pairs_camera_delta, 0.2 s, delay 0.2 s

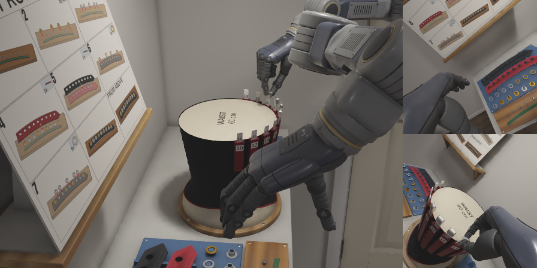R 169 -109 1150, -16 92 36, -89 2 -45, 0, tips 16 38 124, 17 56 125, 7 45 62, -10 43 55, -22 42 50. L 97 106 576, 5 89 46, 99 2 -15, 96, tips 15 12 123, 21 -106 124, 4 -106 125, -13 -107 122, -28 -104 102. Base. Camera 728, -5 -89 -46

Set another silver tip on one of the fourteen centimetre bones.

R: position x=+0 y=+6 z=+4 rotation rx=+0.1 ry=+0.1 rz=-0.1 grip=+1 thumb thumb_x=+3 thumb_y=+21 thumb_z=-8 index index_x=+3 index_y=-21 index_z=-10 middle middle_x=+0 middle_y=+0 middle_z=+1 ring ring_x=+0 ring_y=-1 ring_z=+0 little little_x=+1 little_y=+0 little_z=+0 | L: position x=+0 y=+0 z=+0 rotation rx=+0.1 ry=+0.0 rz=+0.0
